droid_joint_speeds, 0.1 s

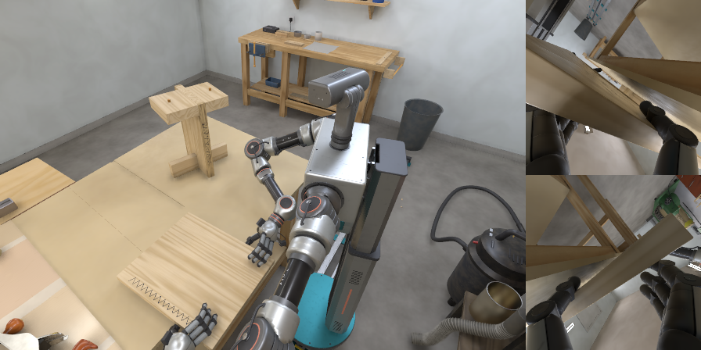R joints 68 -4 -125 120 -18 -67 41, 292 253 62, 38 84 -39, -66 54 52, 89, tips 0 -59 144, 23 54 146, 0 48 147, -23 48 147. L joints 60 85 -108 69 -8 95 -16, 379 515 62, 0 -97 -25, 83 14 -54, 77, tips 0 49 144, 23 -57 146, 0 -46 147, -23 -46 147. Torso joints 733. Base. Camera 56 864 996, 22 -73 -64, -96 -30 0

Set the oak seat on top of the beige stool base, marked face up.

[0.43, 0.09, 0.33, 0.30, 0.46, 0.02, -0.08, 0.45, 0.000, 0.024, 0.000, 0.000, -0.020, 0.000, 0.000, -0.010, 0.000, 0.000, -0.010, 0.000, 0.31, 0.05, 0.25, 0.05, -0.14, 0.11, 0.53, 0.51, 0.000, 0.013, -0.001, 0.000, -0.012, -0.001, 0.000, -0.011, 0.000, 0.000, -0.011, 0.000, 0.009, 0.000, 0.000, 0.00]
